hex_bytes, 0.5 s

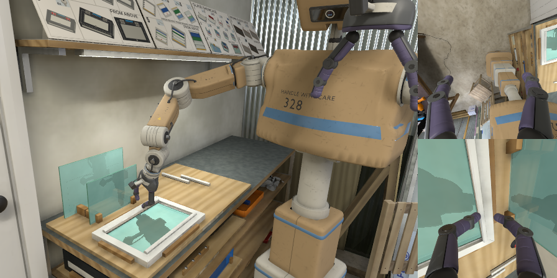R -237 530 944, -33 91 27, -70 -42 57, 24, tips 0 -21 146, 0 20 146. L 247 43 441, 0 100 0, -70 0 72, 126, tips 0 75 146, 0 -74 147. Base. Camera 607, 1 28 96, 100 -4 0

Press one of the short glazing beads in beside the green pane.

3579858A582261FC24CF08008008008008008007FC8047FE800800800000800800800800800800800800800
